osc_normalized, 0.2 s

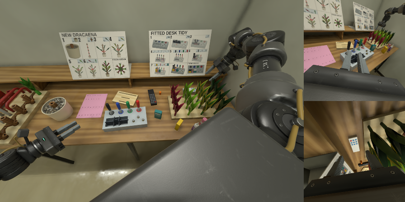R 421 -715 159, 23 41 -88, -87 49 0, 67. L 486 144 196, 34 -92 -21, -94 -35 0, 19. Base. Head -32 52. Camera 114 -40 658, 52 -33 -79, -53 -85 0

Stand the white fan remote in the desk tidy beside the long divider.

[0.001, -0.002, -0.167, 0.000, 0.000, 0.000, -0.21, 0.000, 0.000, 0.000, 0.000, 0.000, 0.000, 0.66, 0.000, 0.000, 0.000, 0.000, 0.000]
